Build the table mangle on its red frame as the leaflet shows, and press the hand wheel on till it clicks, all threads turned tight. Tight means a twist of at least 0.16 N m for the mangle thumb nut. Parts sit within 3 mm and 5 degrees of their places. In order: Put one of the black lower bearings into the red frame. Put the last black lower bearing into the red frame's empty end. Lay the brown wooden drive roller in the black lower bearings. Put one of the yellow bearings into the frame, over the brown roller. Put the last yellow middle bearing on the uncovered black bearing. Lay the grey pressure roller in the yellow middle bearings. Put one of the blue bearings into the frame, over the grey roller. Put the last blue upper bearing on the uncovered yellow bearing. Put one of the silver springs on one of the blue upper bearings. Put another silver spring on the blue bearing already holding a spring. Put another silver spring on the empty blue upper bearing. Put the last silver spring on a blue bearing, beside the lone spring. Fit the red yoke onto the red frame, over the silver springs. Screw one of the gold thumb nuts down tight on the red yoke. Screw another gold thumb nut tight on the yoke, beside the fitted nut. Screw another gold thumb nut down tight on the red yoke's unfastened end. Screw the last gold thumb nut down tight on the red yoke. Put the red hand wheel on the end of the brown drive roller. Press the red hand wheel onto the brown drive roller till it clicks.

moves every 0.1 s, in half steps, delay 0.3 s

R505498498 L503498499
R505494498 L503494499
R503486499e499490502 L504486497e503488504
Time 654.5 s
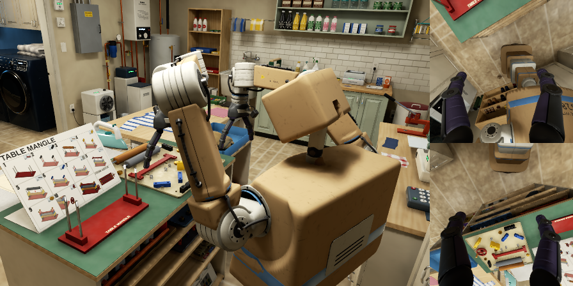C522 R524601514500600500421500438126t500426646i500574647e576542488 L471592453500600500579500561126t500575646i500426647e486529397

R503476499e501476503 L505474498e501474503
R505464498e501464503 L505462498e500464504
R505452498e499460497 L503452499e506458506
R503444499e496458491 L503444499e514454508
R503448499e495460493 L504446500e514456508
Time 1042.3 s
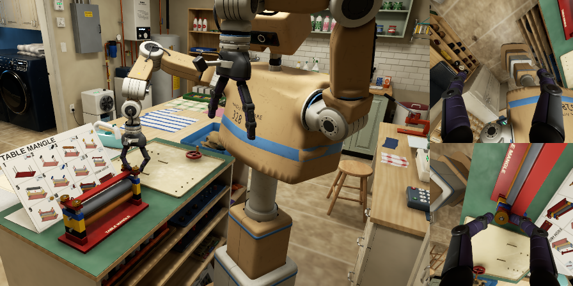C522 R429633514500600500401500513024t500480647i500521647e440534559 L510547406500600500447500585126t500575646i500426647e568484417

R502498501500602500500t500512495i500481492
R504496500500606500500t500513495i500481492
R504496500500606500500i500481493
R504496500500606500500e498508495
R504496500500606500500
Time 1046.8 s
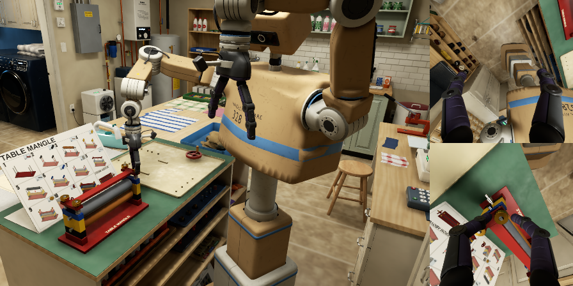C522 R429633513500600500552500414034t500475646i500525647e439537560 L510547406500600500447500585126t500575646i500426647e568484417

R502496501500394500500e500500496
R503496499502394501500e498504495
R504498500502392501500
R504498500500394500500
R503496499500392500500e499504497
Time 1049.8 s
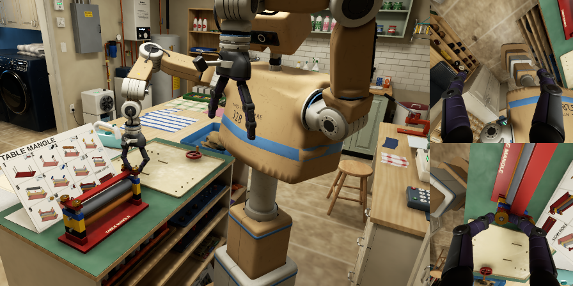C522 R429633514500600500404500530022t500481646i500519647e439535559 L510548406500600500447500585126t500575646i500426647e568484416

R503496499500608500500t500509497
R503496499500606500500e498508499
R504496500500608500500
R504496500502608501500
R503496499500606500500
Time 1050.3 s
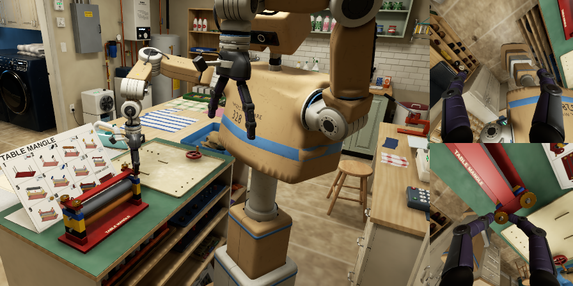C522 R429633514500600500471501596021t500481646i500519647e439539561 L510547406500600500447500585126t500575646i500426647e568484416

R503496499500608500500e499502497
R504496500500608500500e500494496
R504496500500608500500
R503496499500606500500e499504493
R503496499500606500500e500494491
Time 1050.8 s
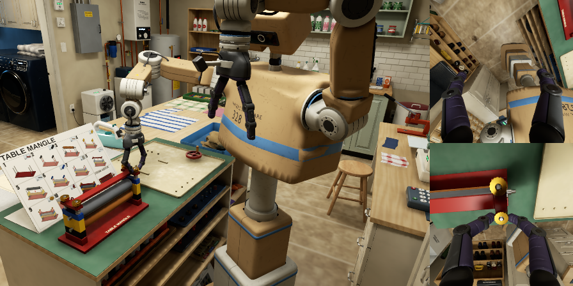C522 R429633514500600500565500576021t500481646i500519647e438541562 L510547406500600500448500585126t500575646i500426647e568484417

R504496500500606500500
R504496500500608500500
R504496500500606500500e500498496
R504496500500608500500
R504496500500606500500e499502497
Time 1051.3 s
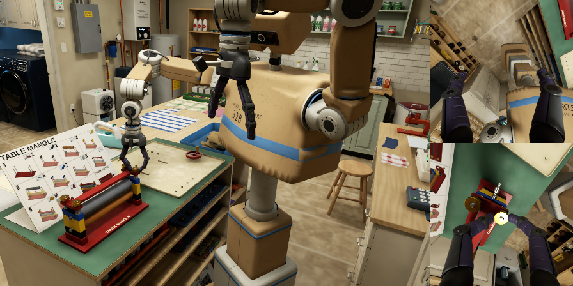C522 R429633514500600500597500476021t500481646i500518647e438542562 L510547406500600500447500585126t500575646i500426647e568484416

R503496499500608500500e499498497
R503496499500602500500e500492496
R503496499500564500500
hold
hold
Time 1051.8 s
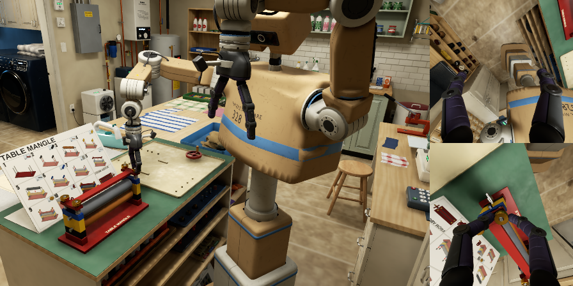C522 R429633514500600500542500409022t500481646i500519647e438541561 L510547406500600500447500585126t500575646i500426647e568484416

hold
R502496501500502500500t500512495i500484494
R502498501500504500500t500520491i500473487
Rt500526487i500465481
R503496499i500464481
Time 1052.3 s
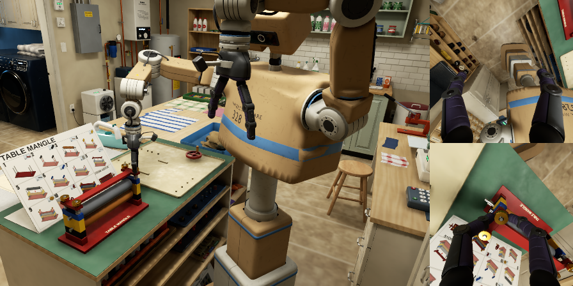C522 R429633514500600500516500401021t500481646i500518646e438541561 L510548406500600500447500585126t500575646i500426647e568484416

hold
hold
hold
R503496499499544502500
R503496499499578502500
R504496500500558500500
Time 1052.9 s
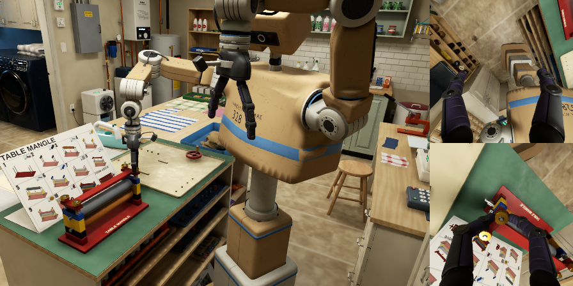C522 R429633514500600500515500401020t500482645i500518646e438541561 L510547406500600500447500585126t500575646i500426647e568484416

R503496499500522500500
hold
hold
hold
R502494501t500519492i500472487e501488494
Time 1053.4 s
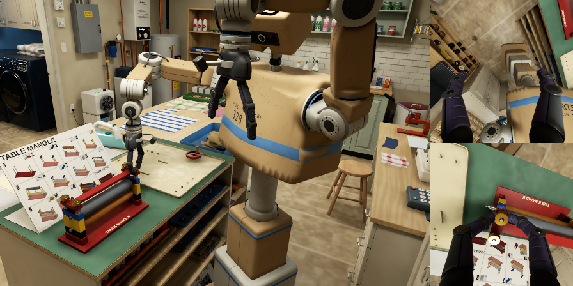C522 R430633513500600500477500403019t500482645i500518646e438543562 L510547406500600500447500585126t500575646i500426647e568484416

R502488501500498500500t500507498i500490497e502482497
R502466501t500499500i500501500e506468494
R501444503500496500500t500497500i500503500e508460502
R503454504t500495500i500505500
Rt500493500i500507500
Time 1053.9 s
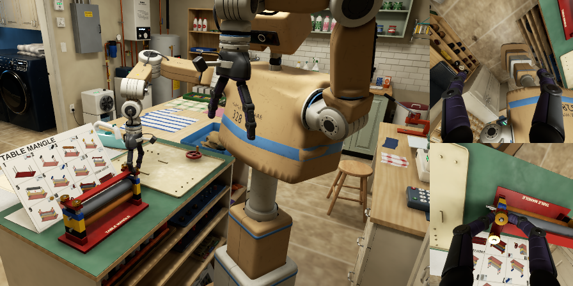C522 R430632513501600500477500403021t500481646i500519647e438541562 L510548406500600500448500585126t500575646i500426647e568484416

Rt500495500
Ri500503500
R502494501t500494500i500506500
R495484513505490496500t500483500i500518500e504482497
R488476525507480492500t500472500i500528500e507470495
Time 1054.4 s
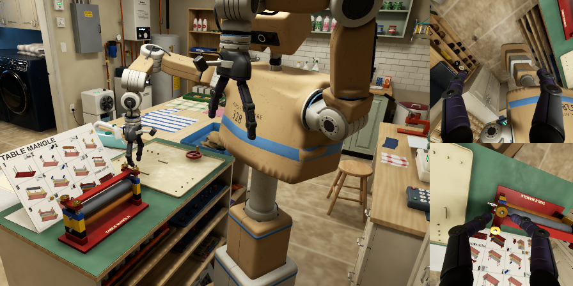C522 R429626514500600500479500402034t500474646i500525646e439536563 L510547406500600500447500585126t500575646i500426647e568484416

R482482533508472490500t500472500i500529500
R477492538509468489500
R473496540510466487500
R475496541510466487500
R476498539509466489500
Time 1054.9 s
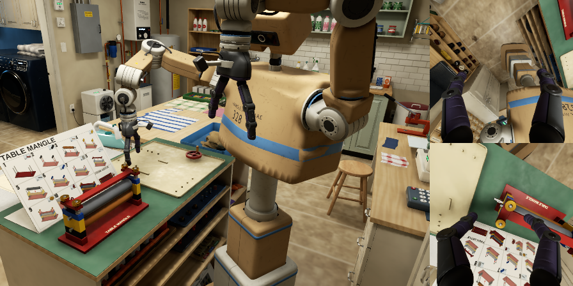C522 R425623521507600506498506400098t500442646i500556647e441531562 L510547406500600500447500585126t500575646i500426647e568484417

R478498540509466489500i500501500
R478498540511466488500
R478498540511466488500
R477498538509466489500
R479498538509466489500
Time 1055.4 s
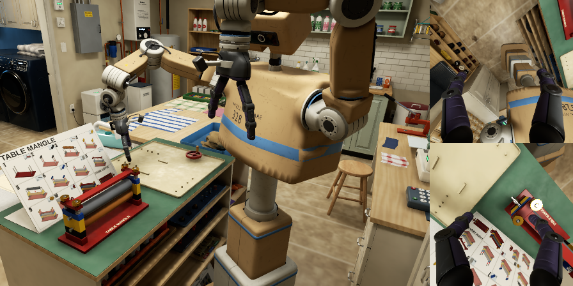C522 R419623531515598516527511404103t500440646i500559647e440531558 L510547406500600500448500585126t500575646i500426647e568484417

R486504538510466490500
R495510538510466490500
R508518539510466487500
R519526540510466487500
R528534541510466490500
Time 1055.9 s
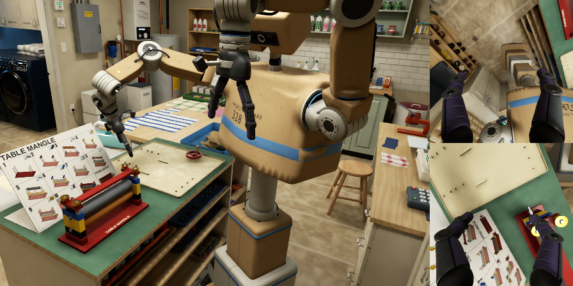C522 R413624542519594529557514419104t500440646i500560647e440533549 L510547406500600500448500585126t500575646i500426647e568484417

R535540540509466489500
R536540538509466489500
R536542538510466487500
R538542539510466487500
R538540539509466489500
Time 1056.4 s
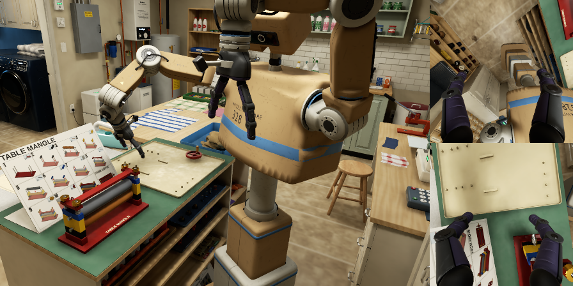C522 R419634554518588544583511445104t500440646i500560647e439538550 L510547406500600500447500585126t500575646i500426647e568484417

R538540539509466489500
R537540536509468489500
R531534531508474490500
R524524523506480494500
R516512513502488497500
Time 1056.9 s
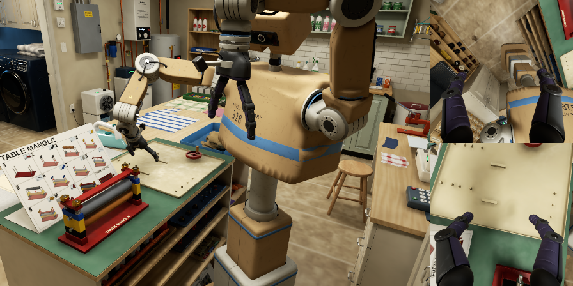C522 R427645564513582555596504472104t500440646i500560647e438544552 L510547406500600500447500585126t500575646i500426647e568484417

hold
hold
hold
B497499495
B490494481
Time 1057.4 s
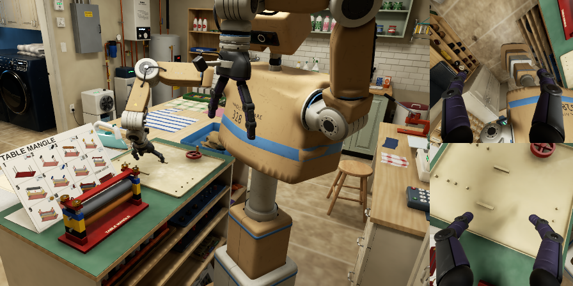C522 R431650568509580559599500484104t500440646i500560647e437549553 L510547406500600500447500585126t500575646i500426647e568484417

R503496502500500500500 B481489464
B475487452
B473487450
R503498502 B477488457
B486492474
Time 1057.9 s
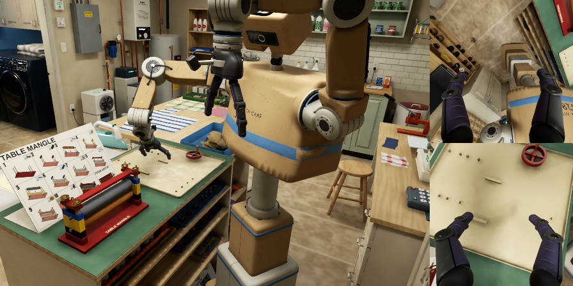C522 R440649582514580559597500477104t500440646i500560647e443549564 L506548414500600500454500589126t500575646i500426647e566484420

B492495485
B490492479
B483486464
B477482453
B476481452
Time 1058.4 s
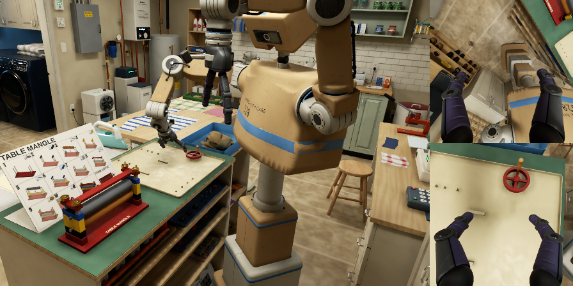C522 R455649603521580556594500466104t500440646i500560647e458549586 L502548429500600500465500594126t500575646i500426647e561484428

B480484461
B489491477
hold
hold
hold
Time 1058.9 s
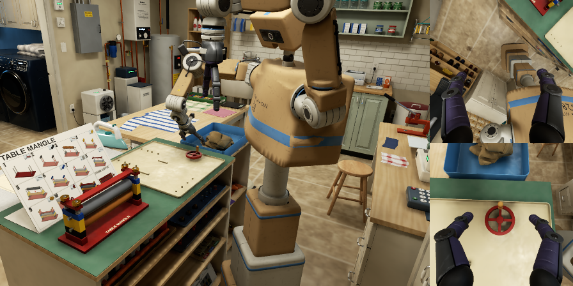C522 R479650632529581552588500452104t500440646i500560647e478548613 L499547454500600499480501598126t500575646i500426647e556484441

hold
hold
hold
hold
hold
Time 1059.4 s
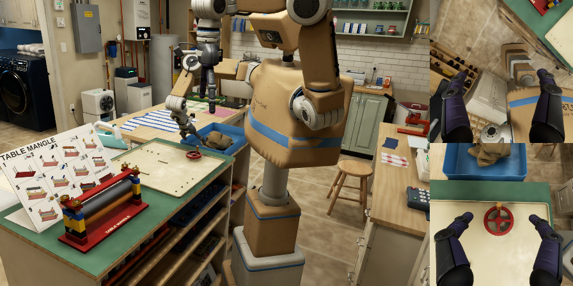C522 R479650631529580552587500451104t500440646i500560647e479549615 L497548451500600500480500598126t500575646i500426647e555484442

hold
hold
hold
hold
hold
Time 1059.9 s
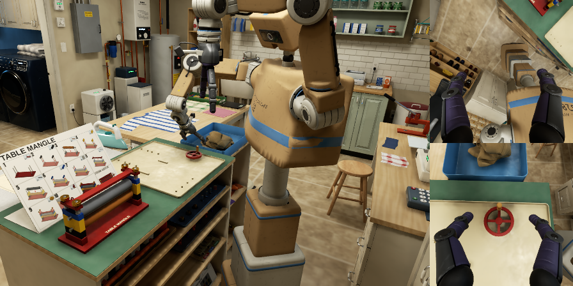C522 R479650631529580552587500451104t500440646i500560647e479549615 L497548451500600500480500598126t500575646i500426647e555484442

hold
R501502498
R498528499500498500500
R496554500e496558486
R495564502500498500500e500572488
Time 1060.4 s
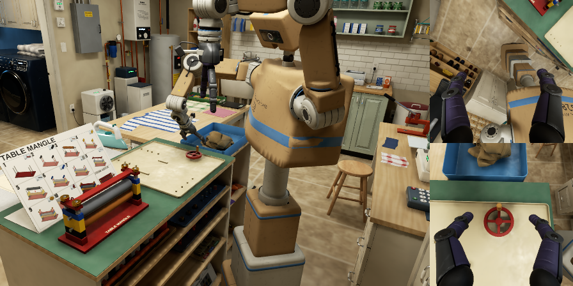C522 R479650631529580552587500451104t500440646i500560647e479549615 L497547452500600500480500598126t500575646i500426647e555484442

R497562501e504564489
R500552500501498503500e506554490
R503542499e503546486
R505522498e501524489
Re500510496
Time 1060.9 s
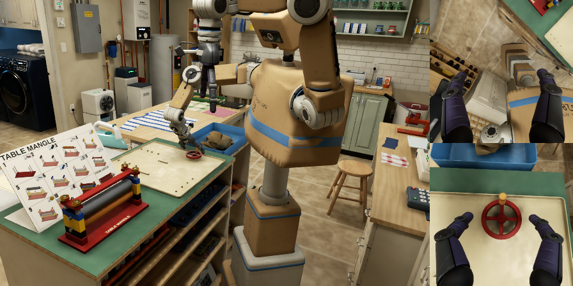C522 R477665631529580553588499453104t500440646i500560647e479562612 L497548452500600500480500598126t500575646i500426647e555484442

hold
hold
R500496500t500507500i500495500
R500496500498500499500t500513500i500489500
Ri500488500
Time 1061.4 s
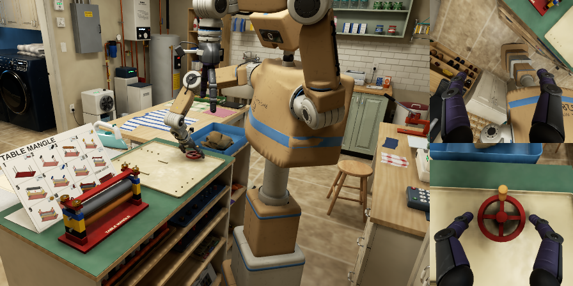C522 R477669631528580553588500453104t500440646i500560647e480568611 L497547452500600500480500598126t500575646i500426647e555484442

Rt500507500i500488500
Rt500495500i500499500
Rt500507501i500479499
Rt500523499i500460494
R502498501t500534495i500446485
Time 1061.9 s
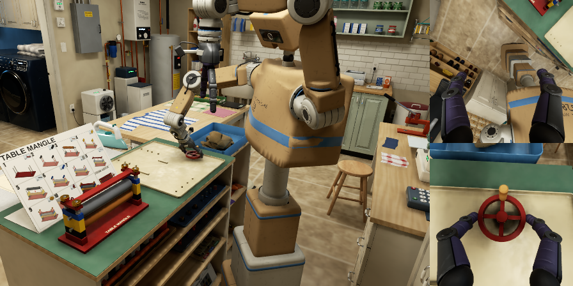C522 R477669631529580553588499453085t500450646i500551647e480568611 L497547452500600500480500598126t500575646i500426647e555484442

hold
R502492501t500538492i500444482
R500468500
R499442497499500502500
R493436484493500505500i500444481
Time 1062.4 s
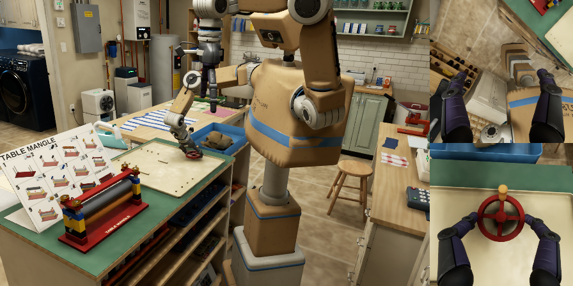C522 R477669631529580553588499453080t500450646i500547647e480568611 L497548451500600500480500598126t500575646i500426647e555484442

R488448468484500507500
R481466453477500512500
R472480439471500516500
R470488435468500517500
R468490434465500517500
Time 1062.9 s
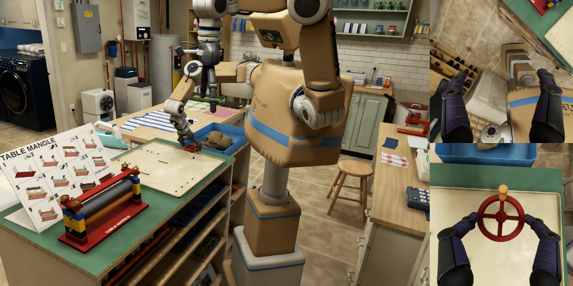C522 R474657625523587544588500453080t500451646i500547647e481555619 L497547452500600500480500598126t500575646i500426647e555484442

R470490435465500517500
R471488433465500517500e516500537
R471490436468500517500
R471492436468500517500
R468490434465500517500
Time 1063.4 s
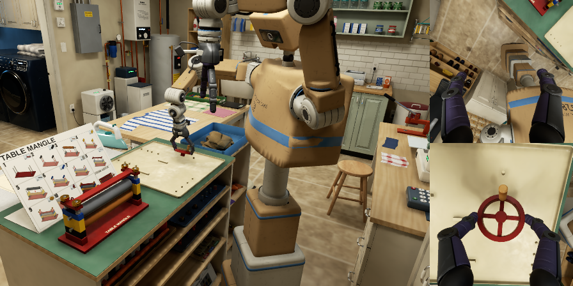C522 R464655607508599515589500454080t500451646i500547647e485552628 L497547452500600500480500598126t500575646i500426647e555484442

R470490435465500517500
R471492433465500517500
R471492436467500518500
R470492435464502519500
R470492435465500517500
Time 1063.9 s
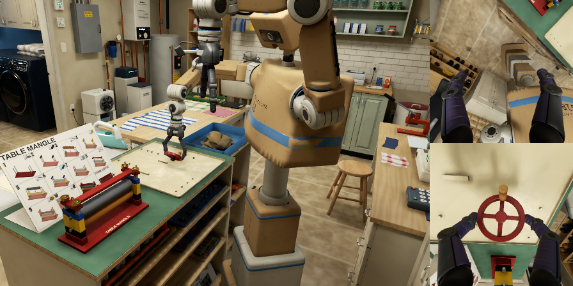C522 R455654590494599487589500454080t500451646i500547647e488553634 L497547452500600500480500598126t500575646i500426647e555484442

R471494436467500518500
R471494433464500519500
R470494435465500517500
R468494434465500517500
R471494433467500518500
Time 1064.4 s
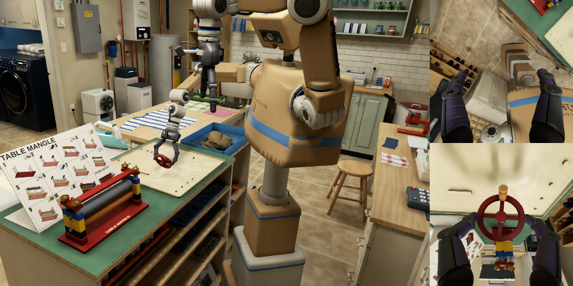C522 R446652572478588458588500453080t500451646i500547647e491559637 L497547452500600500480500598126t500575646i500426647e555484442

R472496432467500518500
R468500430471502516500e486542463
R466504424477500512500
R469508428486500508500
R476510441
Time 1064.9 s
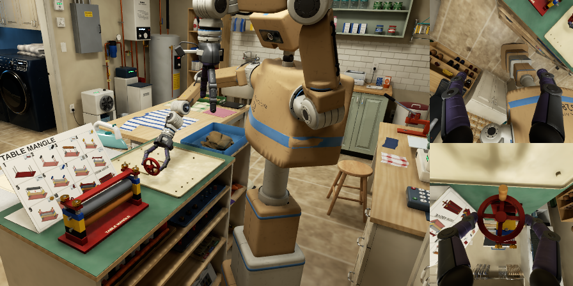C522 R436651554466568435589499454080t500451646i500547647e492569635 L497547452500600500480500598126t500575646i500426647e555484442

R487506465
R500500488
hold
hold
hold
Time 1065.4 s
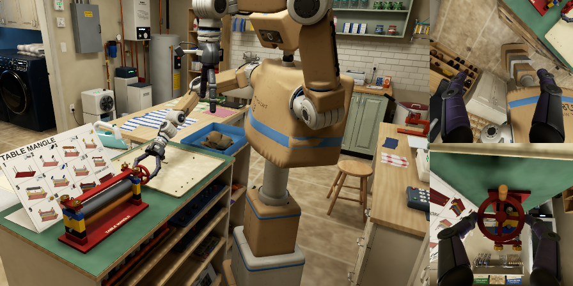C522 R429653540463560429589500454080t500451646i500547647e487576623 L497548451500600500480500598126t500575646i500426647e555484442

hold
hold
hold
hold
hold
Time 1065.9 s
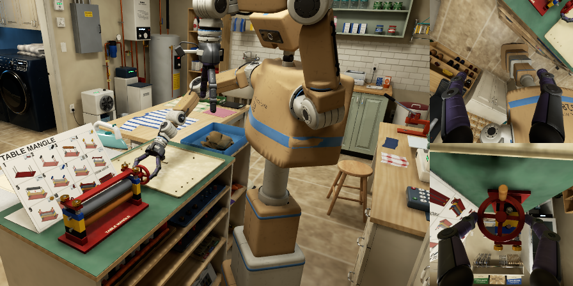C522 R429653540463560429589500453080t500451646i500547647e487576623 L497547452500600500480500598126t500575646i500426647e555484442

hold
R510510490
R520522481
R524528477503500499500
R522524478
R511514481
R501504482
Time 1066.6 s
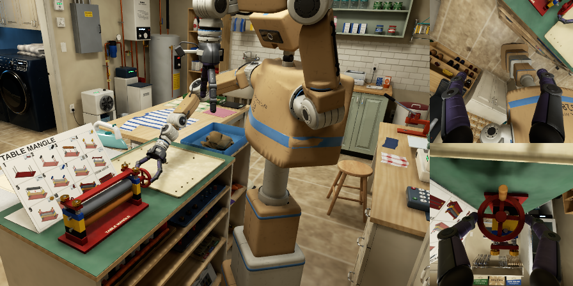C522 R431657538463560429589500453080t500451646i500547647e487578622 L497547452500600500480500598126t500575646i500426647e555484442

R496498486
R498496487
R497496489
R495496488
hold
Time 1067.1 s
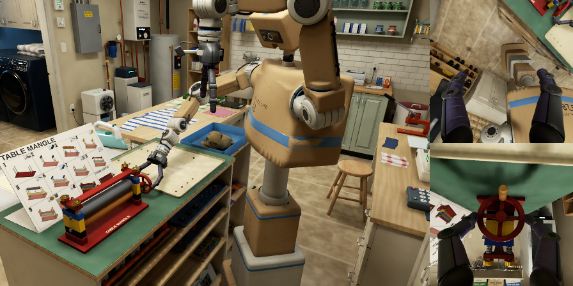C522 R432660533463561430589500454080t500451646i500547647e487582617 L497547452500600500480500598126t500575646i500426647e555484442

hold
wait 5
R503496502
hold
hold
hold
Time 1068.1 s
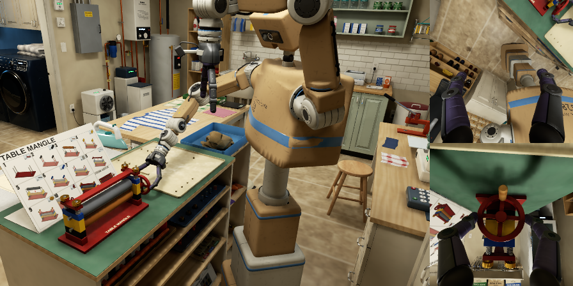C522 R431660531463561430588500453080t500451646i500547647e486582615 L497547452500600500480500598126t500575646i500426647e555484442

R499496493
R497496489
R497496489
R498496487
hold
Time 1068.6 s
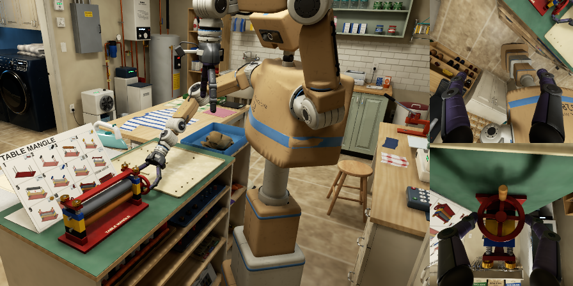C522 R431660531463561430589500454080t500451646i500547647e486582615 L497547452500600500480500598126t500575646i500426647e555484442

hold
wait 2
Rt500520499i500470496
Rt500501500i500500501
Rt500498500i500502500
Rt500496500i500503500
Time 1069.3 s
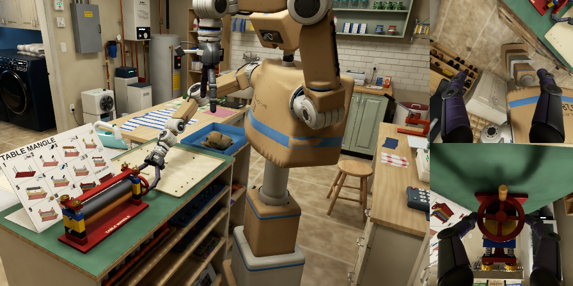C522 R430660529463561430588500453080t500451646i500547647e486582613 L497547452500600500480500598126t500575646i500426647e555484442

Rt500494500i500506500
hold
Rt500498500
Ri500501500
R504498505t500501500
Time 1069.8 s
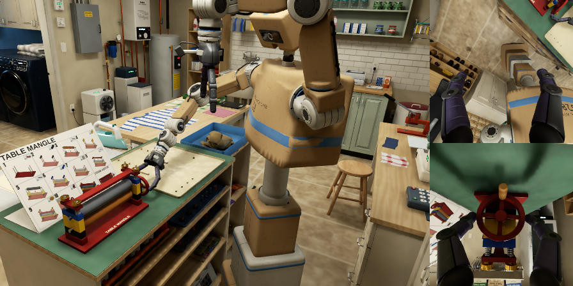C522 R430660529463561430588500453089t500446646i500552647e485582613 L497548452500600500480500598126t500575646i500426647e555484442

R508498514
R512498520
R514498519
R510498515
R506496506
